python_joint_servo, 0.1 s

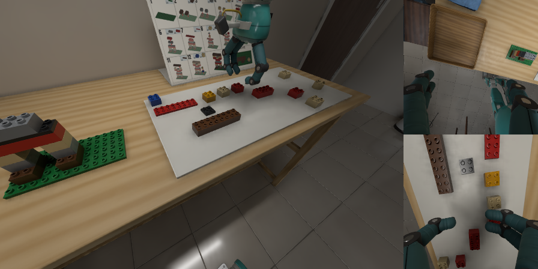R joints 90 92 -96 119 88 -62 60, 386 -359 845, 1 0 -100, 97 -24 1, 46, tips 0 -33 130, 12 31 130, -12 31 130. L joints 106 93 -68 95 -71 106 -60, 441 400 1124, 0 0 -100, 0 -100 0, 126, tips 0 75 145, 12 -74 147, -12 -74 147. Torso joints 455. Base. Head -39 46. Camera 169 -51 1001, 54 -44 -72, -63 -78 0
right.servo_j([1.572, 1.614, -1.679, 2.084, 1.542, -1.076, 1.049])
right.gripper.move(0.046)
right.move_thumb(0.000, -0.033, 0.130)
right.move_index(0.012, 0.031, 0.130)
right.move_middle(-0.012, 0.031, 0.130)
left.servo_j([1.856, 1.631, -1.193, 1.666, -1.247, 1.842, -1.053])
left.gripper.move(0.126)
left.move_thumb(0.000, 0.075, 0.145)
left.move_index(0.012, -0.074, 0.147)
left.move_middle(-0.012, -0.074, 0.147)
torso.move(0.455)
base.move(0.000, 0.000, 0.000)
head.move(-0.679, 0.798)

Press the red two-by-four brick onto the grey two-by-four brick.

right.servo_j([1.512, 1.714, -1.686, 2.038, 1.565, -1.025, 0.888])
right.gripper.move(0.047)
left.servo_j([1.856, 1.630, -1.193, 1.666, -1.248, 1.842, -1.053])
head.move(-0.677, 0.798)
